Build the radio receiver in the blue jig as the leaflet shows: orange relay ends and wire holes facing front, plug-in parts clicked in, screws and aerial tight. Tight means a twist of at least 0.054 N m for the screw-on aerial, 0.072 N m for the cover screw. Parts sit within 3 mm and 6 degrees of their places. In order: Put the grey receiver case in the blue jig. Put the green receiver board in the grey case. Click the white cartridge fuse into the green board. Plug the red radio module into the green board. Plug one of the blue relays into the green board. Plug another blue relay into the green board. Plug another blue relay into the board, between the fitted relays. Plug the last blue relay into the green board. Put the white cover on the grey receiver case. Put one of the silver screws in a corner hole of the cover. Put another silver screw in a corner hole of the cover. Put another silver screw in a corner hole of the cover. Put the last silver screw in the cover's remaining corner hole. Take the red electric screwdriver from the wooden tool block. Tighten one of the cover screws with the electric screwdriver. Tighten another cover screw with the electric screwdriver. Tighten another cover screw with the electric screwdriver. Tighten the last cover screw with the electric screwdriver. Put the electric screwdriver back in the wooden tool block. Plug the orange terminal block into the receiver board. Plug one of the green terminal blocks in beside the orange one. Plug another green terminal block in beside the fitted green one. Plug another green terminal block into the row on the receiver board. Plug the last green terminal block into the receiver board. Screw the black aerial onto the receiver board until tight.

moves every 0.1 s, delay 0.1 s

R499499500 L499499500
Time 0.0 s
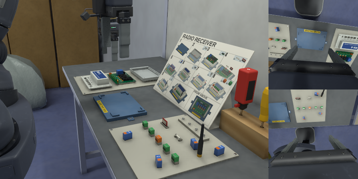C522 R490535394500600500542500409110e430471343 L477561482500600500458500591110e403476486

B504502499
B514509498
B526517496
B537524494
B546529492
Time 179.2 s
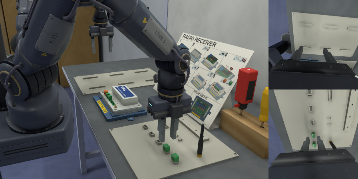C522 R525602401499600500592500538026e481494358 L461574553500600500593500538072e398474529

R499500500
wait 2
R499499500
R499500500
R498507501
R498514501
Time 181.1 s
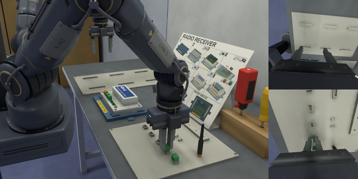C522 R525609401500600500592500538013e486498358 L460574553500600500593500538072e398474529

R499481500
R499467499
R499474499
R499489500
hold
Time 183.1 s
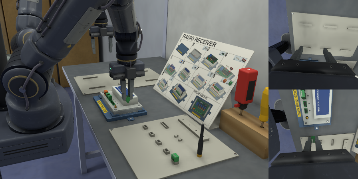C522 R493590451500600500592500538013e491489385 L460574553500600500593500538072e398474529

R468502549e512509550
R473505539e508510543
R480510528
R490518515
R497524504
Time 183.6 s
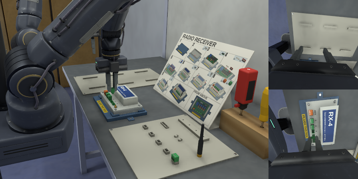C522 R478594474500600500592500538013e497495411 L460574553500600500593500538072e398474529

R500517499
R500506499
hold
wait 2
R499501498
R499503498
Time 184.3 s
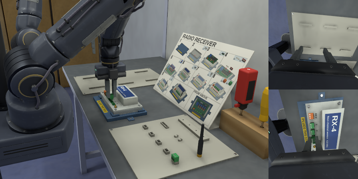C522 R478600475500600500592500538013e498497413 L460574553500600500593500538072e397474529

R499507498
R500510499
R499511500
R499511499
R499510499
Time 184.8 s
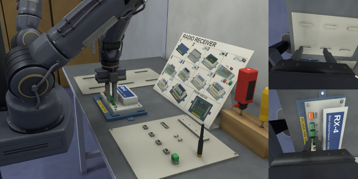C522 R478603474500600500592500538013e499498414 L460574553500600500593500538072e398474529

hold
hold
hold
R499505499
R499501499500500500510
R499500499500500500508
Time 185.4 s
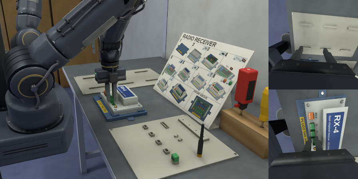C522 R478603474500600500592500538013e499498414 L460574553500600500593500538072e398474529

hold
hold
hold
hold
R500497499
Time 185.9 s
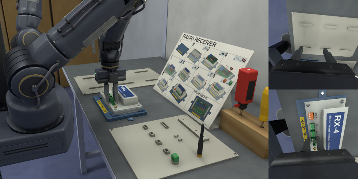C522 R478603474500600500592500538021e499498415 L460574553500600500593500538072e397474529

R500485499
R502474496500500500505
R512475478e495488466
R524484458e495489451
R530492446e491490444
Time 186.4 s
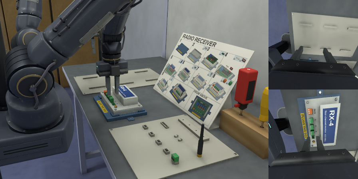C522 R482595469500600500592500538025e496494407 L460574553500600500593500538072e397474529

R531496445e486491446
R532499445e483493450
R531499446e481493455
R531499445e478494460
R532499445e477495465
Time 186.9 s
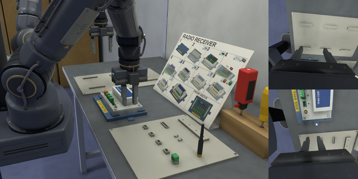C522 R499593440499600501592500538026e489489379 L460574553500600500593500538072e398474529

R532499445e477496470
R532498445e479497474
R532498445e483499478
R532499445e486501481
R532500445e490504482
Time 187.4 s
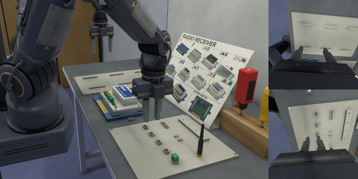C522 R518593409499600501592500538026e476487361 L460574553500600500593500538072e398474529

R530501448e495507484
R525505456e500509486
R518511468
R509519483
R502523496
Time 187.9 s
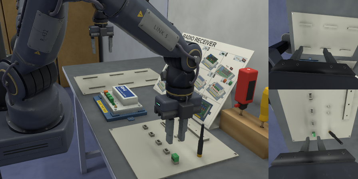C522 R530597389499600501592500538026e477493354 L460574553500600500593500538072e398474529

R499517501
hold
hold
hold
hold
R499507500
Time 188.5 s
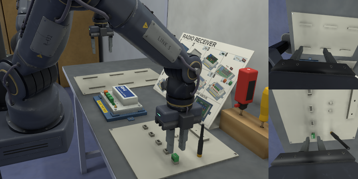C522 R530602389500600500592500538026e479495354 L460574553500600500593500538072e398474529

R499514501
R499516501
R499513500
R498508499
hold
